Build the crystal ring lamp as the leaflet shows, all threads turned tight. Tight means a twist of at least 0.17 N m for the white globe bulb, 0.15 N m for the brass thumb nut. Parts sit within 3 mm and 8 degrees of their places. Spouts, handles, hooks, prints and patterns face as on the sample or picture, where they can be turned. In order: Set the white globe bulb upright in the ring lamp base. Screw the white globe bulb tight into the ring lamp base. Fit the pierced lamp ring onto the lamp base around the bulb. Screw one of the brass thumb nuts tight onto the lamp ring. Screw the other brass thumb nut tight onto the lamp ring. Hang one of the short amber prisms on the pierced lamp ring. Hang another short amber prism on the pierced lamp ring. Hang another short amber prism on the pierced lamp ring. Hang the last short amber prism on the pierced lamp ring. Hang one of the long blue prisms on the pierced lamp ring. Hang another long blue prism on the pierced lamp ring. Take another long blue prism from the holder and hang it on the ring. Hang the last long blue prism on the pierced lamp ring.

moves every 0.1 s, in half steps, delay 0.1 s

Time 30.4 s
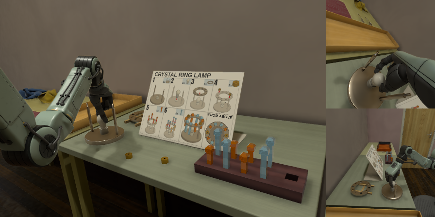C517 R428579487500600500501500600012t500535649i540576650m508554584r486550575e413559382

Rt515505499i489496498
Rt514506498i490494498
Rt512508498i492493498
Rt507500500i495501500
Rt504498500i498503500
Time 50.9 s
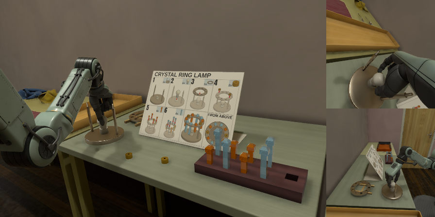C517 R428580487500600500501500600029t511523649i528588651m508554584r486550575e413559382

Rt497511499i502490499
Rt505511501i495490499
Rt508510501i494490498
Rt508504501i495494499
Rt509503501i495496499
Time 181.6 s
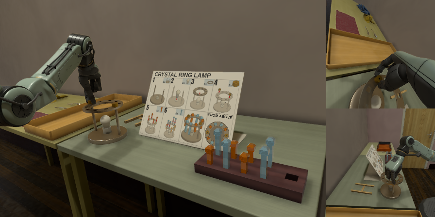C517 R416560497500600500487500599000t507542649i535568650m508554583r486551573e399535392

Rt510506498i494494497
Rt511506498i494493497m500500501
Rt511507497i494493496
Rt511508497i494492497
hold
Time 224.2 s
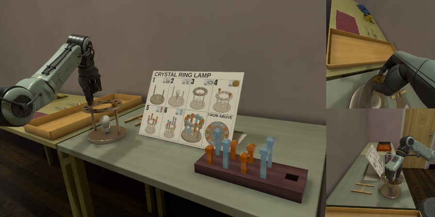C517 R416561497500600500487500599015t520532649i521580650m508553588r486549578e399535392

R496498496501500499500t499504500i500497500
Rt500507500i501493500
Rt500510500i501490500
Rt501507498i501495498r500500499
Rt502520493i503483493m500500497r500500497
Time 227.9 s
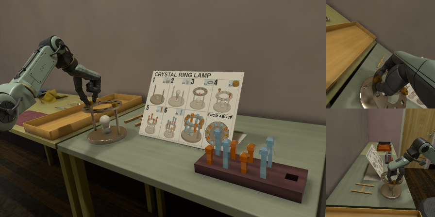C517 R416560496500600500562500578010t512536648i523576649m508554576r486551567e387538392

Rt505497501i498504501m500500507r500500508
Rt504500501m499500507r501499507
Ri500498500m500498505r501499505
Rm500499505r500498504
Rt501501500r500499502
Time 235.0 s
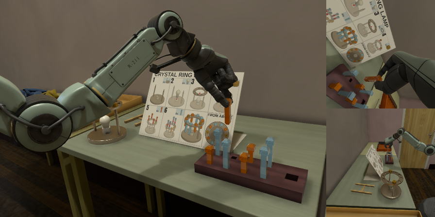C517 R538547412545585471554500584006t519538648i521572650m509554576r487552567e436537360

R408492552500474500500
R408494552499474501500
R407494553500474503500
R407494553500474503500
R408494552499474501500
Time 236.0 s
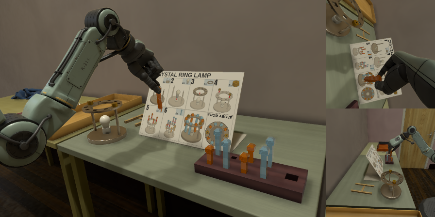C517 R491542440553584495510500599006t519538648i521572650m509554576r487552567e416547366

R408492552500474500500
R408492552500472503500
R408492552500472503500
R411492552501474501500
R411492552500474500500
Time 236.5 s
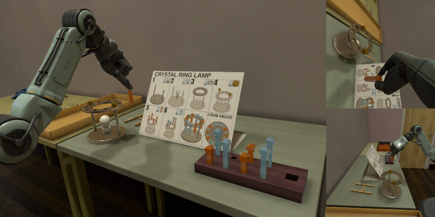C517 R463539457552585509482500598006t519538648i521572650m509554576r487552567e408548371

R411494552500474500500
R414502549500476503500
R424512542500478503500
R453524526501484501500
R481534510
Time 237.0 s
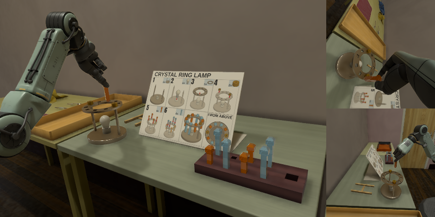C517 R441539470549585520462500592006t519538648i521572650m509554576r487552567e401547376

R499524501
hold
hold
Rt502510498i501491498
hold
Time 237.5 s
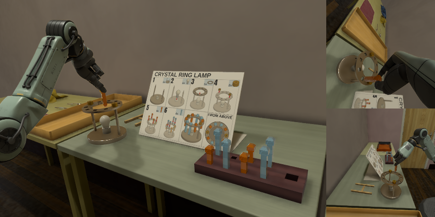C517 R436544473548585523457500590006t519538648i521572650m509554576r487552567e399549374

hold
hold
Rt501506498i501492497
R500502500t501504499i501495498r500499501
R500508500500498503500t501503499i501496499m500499502r500499502
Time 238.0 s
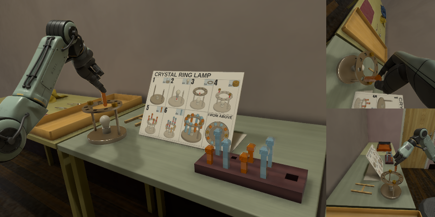C517 R436544473548585523457500590006t520538648i521572650m509554576r487552567e399549374

R501514501500496506500t501506499i501494499m500499503r500499503
R503518500t501509498i501491498m500500502r500500501
R501518499t501510497i501490497m500501499r500500499
R499512499
Rt500507498i501492498
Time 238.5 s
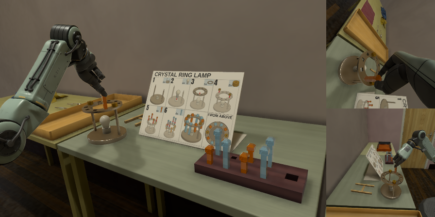C517 R437548473545586524456499590006t520538648i521572650m509554578r487551569e399550373

Ri501493498
Rt500509498i501491498
Rt500508498r500501499
Ri501492498m500500499
R500500500t501505499i501494498m499500500
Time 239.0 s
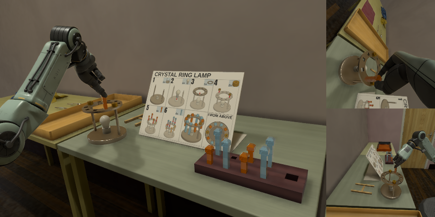C517 R436549473545586524456499590006t520538648i521572651m509554577r487551568e399550372

R500512500t501504499i501495498m500499502r500499502
R500528500t500503500i500496499m500499504r500498504
R500538500i500497499m500499505r500498505
R500542500t500507498i501494498
R500534500t501506498m500500501r500500501
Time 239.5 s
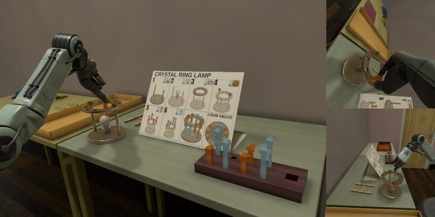C517 R436554473545586524456499590007t520537649i521573651m508553580r487550571e398552370

R500526500t500504499i500496499
R500518500t500501500i500499500
R500514500t500499500i500501500
Rt500499500
Rt500499500i500501500
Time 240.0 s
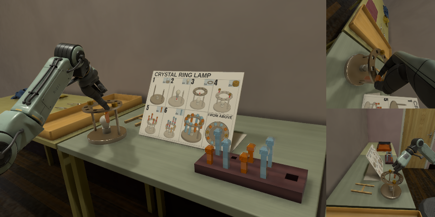C517 R437561473545586524456499590007t520537649i521573651m508553581r487550572e397553367

R500500500t500499500i500501500
Rt500497500i499504500
Rt500495500i499507500m500500502r500499502
Rt500497500i499505500m500499504r500499504
Rt500499500m499500506r500499505
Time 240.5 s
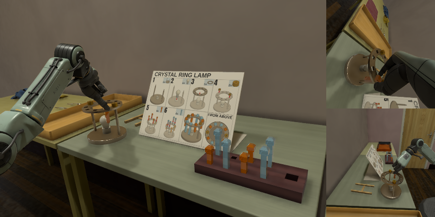C517 R436561473545586524456499590014t520532649i520579650m509553582r487549573e397554367

R500486500t500501500m499500506r500499505
R501464499i500499500m500500503
R514446489500504500500m500500502
R533436474500510500500
R555458459500516500500
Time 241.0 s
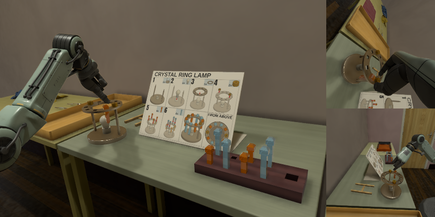C517 R439553471546586523458498591014t520533649i520579650m508552588r487548579e398552369

R575490445499520499500m500500501
R582512438499524499500
R583516437500526500500
R583516437500526500500
R585516438499524499500
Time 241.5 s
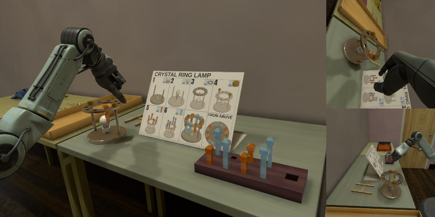C517 R458551456549586514475498597014t520533649i520579650m508552589r487548579e404553364

R585516438499524499500
R583516437499526499500
R582516438499526499500
R583514439499524499500
R583514439499524499500
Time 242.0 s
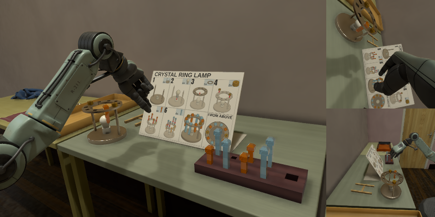C517 R484556437551586500502499600014t520533649i520579650m508552589r487548579e409554357

R585516438499524499500
R585516438500524497500
R582514438500526497500
R582514438499526499500
R585514438499524499500
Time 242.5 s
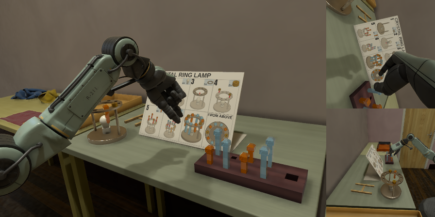C517 R507560419550586487525499597014t520533649i520579650m508552589r487548579e415554352

R585514438499524499500
R585514438499524499500
R583514439499524499500
R583514439500524497500
R580520442500524497500
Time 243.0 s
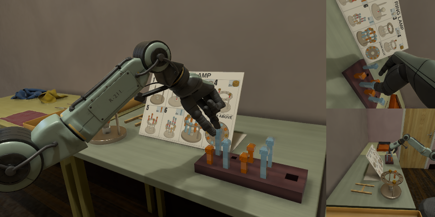C517 R531565400546585475547500588014t520533649i520579650m508552589r487548579e425550349

R575530445499522499500
R553536463499514499500
R523538483500506497500
R504526499500502497500
R499510501
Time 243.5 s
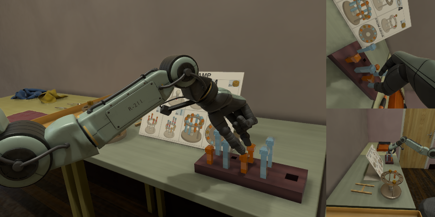C517 R545573390542585469559500581014t520533649i520579650m508552589r487548579e431546347

hold
hold
hold
R499510501
R499518501
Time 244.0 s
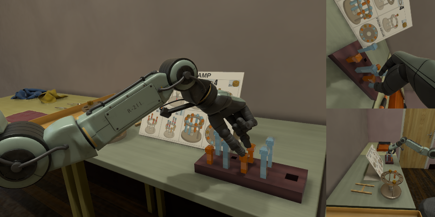C517 R545574390543585469559500581014t520533649i520579650m508552589r487548579e431547347

R500522500
R500520500t500502500i501497500
R500518500t500505500i501494500
R500514500t500505500
R500508500t500505500
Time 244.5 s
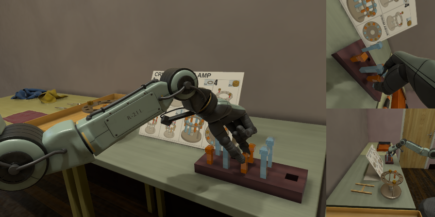C517 R545580390543585469559500581009t520536649i521575651m508552589r487548579e430547347

Rt500503499i500495499
Rt500506498i501492498m500500497r500501498
Rt501509497i502489496m500500496r500500496
Ri502490497
Rt500510497i501490497m500500496r500500497
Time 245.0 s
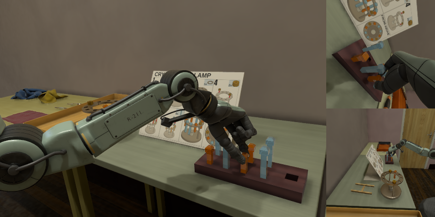C517 R545580390543585469559500581005t520538648i521572650m508552587r487549577e429547346

Rm500500496r500500497
Rm500500496r500500497
R500496500t501510498m500500496r500501497
R500478500m500500496r500501497
R500458500
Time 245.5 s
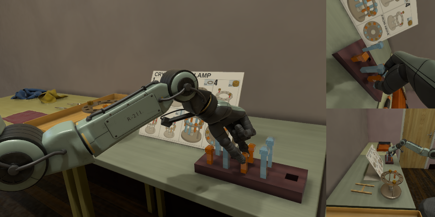C517 R545580390543585469559500581005t520538648i521572650m508552581r487549572e429547346

R500442500m500500497r500501497
R500432500
R500428500t501509498i502491498m500501498
R500428500t501508498r499502499
R497428503i501492498m500501499
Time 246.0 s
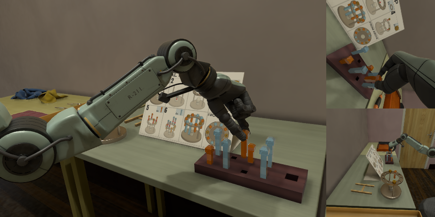C517 R545562390543585469559500581005t520538649i521573650m508553577r487550568e433545348

R493430507t501506499i501493498
R474442522500494500500t501504499i500495498m500500501r500499501
R454452541500488500500t500503499i500496499m500500503r501498502
R437472558499484501500i500497499m500499505r501498504
R424488568499482501500m500499505r500499504
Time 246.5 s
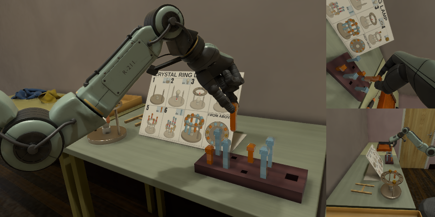C517 R538546397545585472554499584007t520537649i521573650m508553578r486550569e435542352

R419494572500480500500t501505499i501495499m500500503
R419496572500480500500t501507498i501493498m500501500r500501500
R419496572500480503500t501509498i501491498m500501497r500501497
R418496573500480503500t501508498
R419494572500480500500t501507498i501492497m500500497r500501497
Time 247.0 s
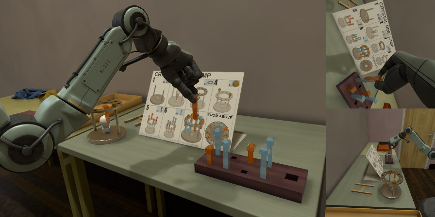C517 R517544415549585479538500592006t520538648i521573650m508553580r486551571e426545358

R419494572500480500500t501506499i501494498m500500498
R419494572501480501500t501504499i501496498m500500499r500499500
R419494572501480501500t501507498i501494498m500500501r500499502
R419494572499480501500t501510498i501491498r500500501
R419494572499478501500t501510497i501490497m500500499r500501499
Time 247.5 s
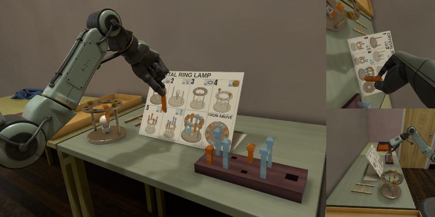C517 R492542438553584490518500598006t520538648i521573650m508554578r486550570e417547365

R422494572501478501500r500501498
R422494572501480501500m500500498
R421494571501480501500i501491498r500500499
R421492571501480501500
R421492571500480500500i502490497
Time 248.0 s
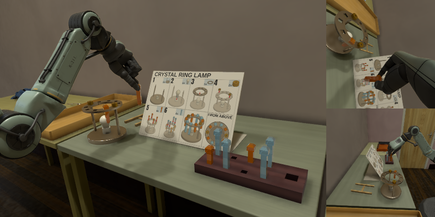C517 R470541458553585501498500600006t520538648i521572650m509554576r486551568e410546373

R421494571500480500500
R421494571501480501500t500508498i501491497m500501499
R421492571501480501500
R421492571501478501500t500510498i501490497
R419494572501478501500t501510498
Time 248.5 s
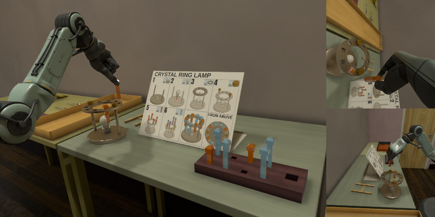C517 R450539477552585509481501598006t520538648i521572650m509554576r486551568e403542382

R422494572501480501500
R424494571500480500500t501509497i501491497
R425500566501480499500t501507498i501492498
R431510561503482500500t501506498i501494498
R457526539501488501500t501508498i501492498m500499501
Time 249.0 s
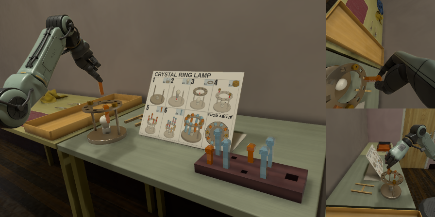C517 R428538497550585519462501593006t519538648i521572650m509555575r486551568e395536392

R484534515501494501500
R499526501t501510498i501490497
hold
Rt501509498i501491497m500501499
Rt501507498i501492498
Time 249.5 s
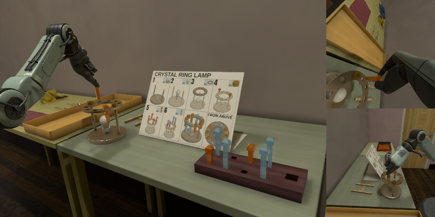C517 R422544503548585522457500590006t519538649i521572650m509554576r486551568e393536393

Rt501506498i501494498m499500500
Rt501505499i501495499m500499502r500500501
Rm500499503r500499502
Rt501508498i501493498
R500500500t501507499m499500500
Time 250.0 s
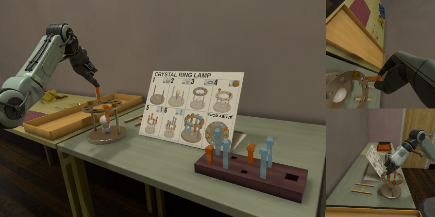C517 R422544503548585523457500590006t520538649i521573651m508553577r486551569e393536393

R500506500501500501500t501505499i501494498
R500514497503498503500t501504499i501495499m500500501
R500518497503498503500i500497499m500500502r500500501
R500518500t500503499m500500503r500499502
R500512500m500500503r500499503
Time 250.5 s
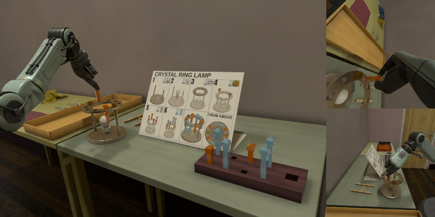C517 R422547503546585524456498590006t520538649i521573650m508553579r486550570e393538391

Rt500505499i501495499m500499503
Rt500509498i501492498m500499500r500501500
R500498500t501510497i502490497m500500497r500501498
Rt501509498i501491497r500501497
Rt501507498i501492498m500501497r500501497
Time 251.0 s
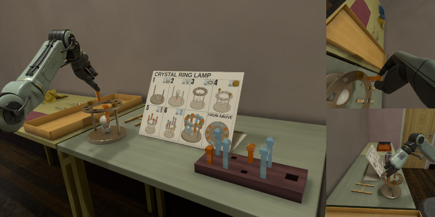C517 R422548503546585524456498590005t520538649i521573650m508552581r486550572e393538390

R500502500m500501497
R500514500r500501498
R500528500i501493498
R499538499t501506499i501494498
R499542499t501505499i501495498m500500501r500499501
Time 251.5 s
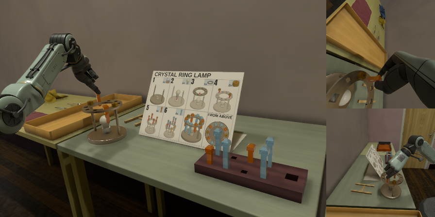C517 R422552503546585524456498590006t520538649i521572650m508554576r486552568e393539389

R500534500t500504499m500499503r500499502
R500524500t500504499i500497499m500500502
R501520499t500501500i500499500m500500499r500501500
R500516500t501500500i500500501r500501498
R500508500t500499500i500501500
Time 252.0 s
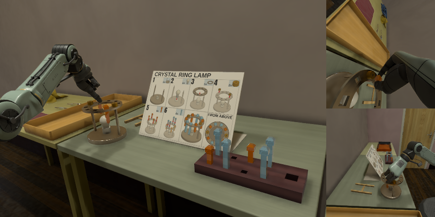C517 R422561503546585524456498590007t520537649i521573650m508554577r486551569e392542386

Rt500499500r500500499
Rt500499500
Rt500497500i500503500
Rt500496500i499506500m500500502r500499503
Ri499507500m500497505r500499506
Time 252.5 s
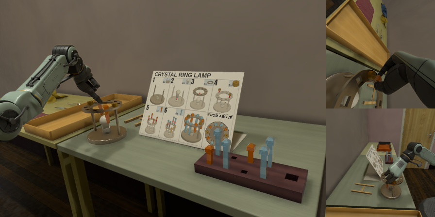C517 R422561503546585524456498590011t520534649i521575650m508554577r486552568e392542386

Rt500499500i499504500m500499508r500499506
R500496500i499500500r500499507
R500480500t500501500i500498500m500500504r500499505
R503460497m500500503r500498505
R516442485500504500500m500500503
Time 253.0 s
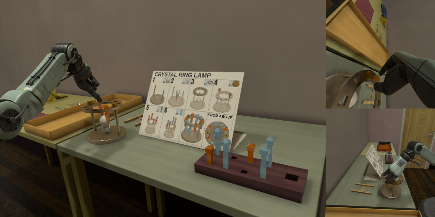C517 R422558503546585525456498590014t520533649i520580650m508552585r486550577e392542387

R532438470500510500500m500500503
R552464450499516499500m500500503
R569498436499522499500m500501502
R575514431499524499500
R575514431500524497500
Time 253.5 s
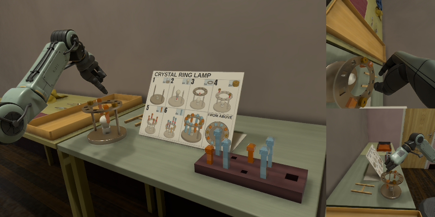C517 R435550490550585518469498595013t520533649i520579650m508552589r486548580e396543384

R572516431500522497500
R572516431497522497500
R572516431497524497500
R574514432500524497500
R575516431500522497500
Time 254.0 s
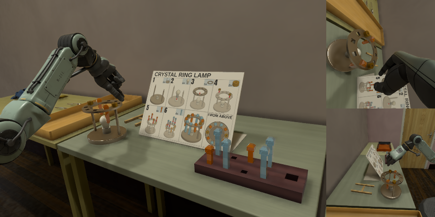C517 R456554470554584506490498600013t520533649i520579650m508552589r486548580e400549373

R575514431497522497500
R574514432497524497500
R574514432499524496500
R574516432499522496500
R574514432499522499500
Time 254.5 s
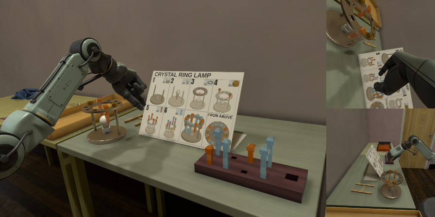C517 R477558451556583494512499599013t520533649i520579650m508552589r486548580e403553364

R574514432499524499500
R574514432497524497500
R574514432497522497500
R574514432499522496500
R574514432499522496500
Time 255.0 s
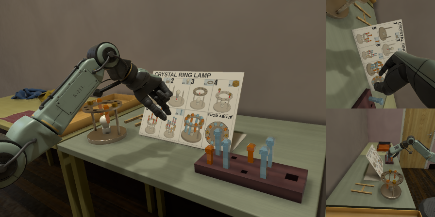C517 R498562431554582481534500594013t520533649i520579650m508552589r486548580e408554358

R574514432499522499500
R575514431499522499500
R574514432497522497500
R568522438497522497500
R558530447500518497500
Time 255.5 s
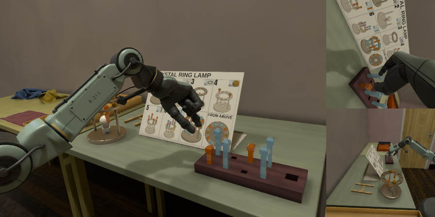C517 R518566411550580468553501585013t520533649i520579650m508552589r486548580e415553354

R536536468500510497500
R513536488499504499500
R501522499
hold
hold
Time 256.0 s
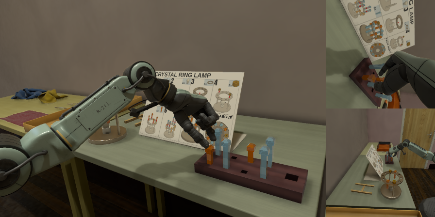C517 R525574404548580464559500581013t520533649i520579650m508552589r486548580e416553351

hold
hold
R500510500
R500518500
R500522500
R500522500t499502500i500497500
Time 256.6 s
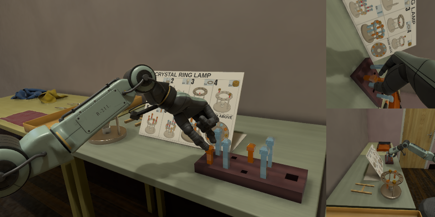C517 R525576405548580464559500581013t520533649i520579650m508552589r486548580e416554351

R500518500t500506500i501494500
R500514500
Rt500503499i500497499
Rt500506498i501494498m500500498r500500498
Rt501510497i502490497m500499496r500500496
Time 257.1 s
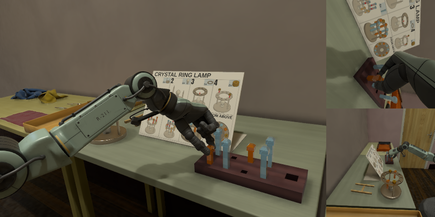C517 R525580405548580464559500581007t520538649i521574650m508553589r486548580e415554350

R500500500
Rm500500496r500500496
Rm500500496r500500497
Rm500500496r500500497
Rm500500496r500501497
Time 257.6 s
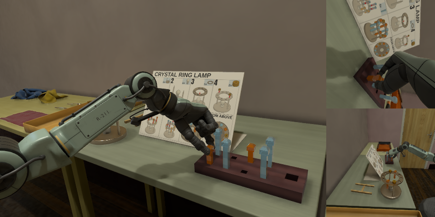C517 R525580405549580464559500581005t520539648i522573650m508552583r486548574e415554350

R500496500
R500480500m500500496r500501497
R500460500
R497442503500498500500m500501497r500501497
R491434508500494500500
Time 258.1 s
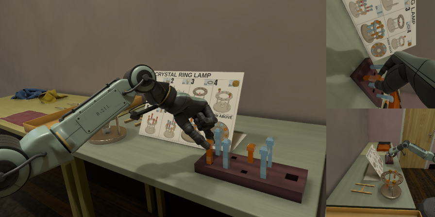C517 R525576405549580464559500581005t520539648i522573650m508552578r486549570e416554351

R478440521500484500500
R467454532500474500500m500501499r500502499
R460470539500466500500
R457480542500464500500
R455484543500464500500
